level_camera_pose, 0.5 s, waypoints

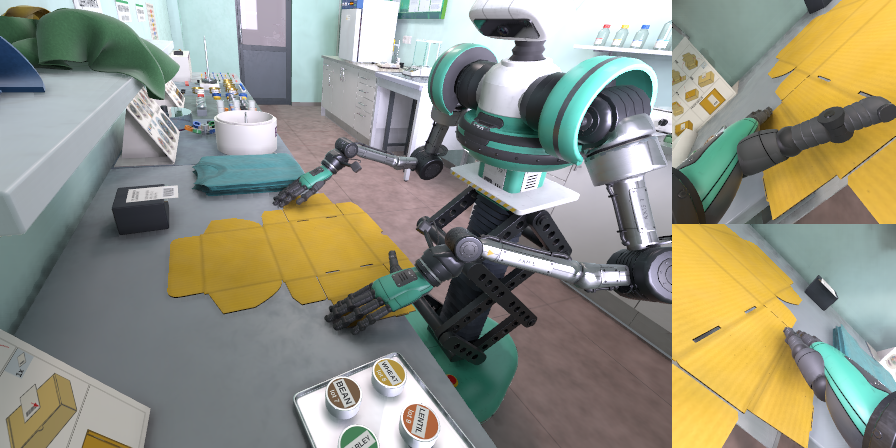R -52 490 934, -10 99 -5, -88 -12 -46, 30, tips 55 104 74, 27 144 96, 5 155 100, -18 146 96, -39 121 88. L 120 492 480, -12 99 -3, 97 12 22, 96, tips 122 -1 32, 26 -144 97, 4 -156 98, -18 -146 96, -39 -121 87. Base. Camera 1244, 3 50 87, 100 -7 0
R487622484490599495412488454030t500500500i500500500m500500500r500500500l500500500 L530623370488599497597512522096t500500500i500500500m500500500r500500500l500500500 B500500500

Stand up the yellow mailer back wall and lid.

R490624485493600496412492454016t500501500i500498502m499489512r500499501l500502497 L531624371491600497597509521095i501501501m502505506r500501501
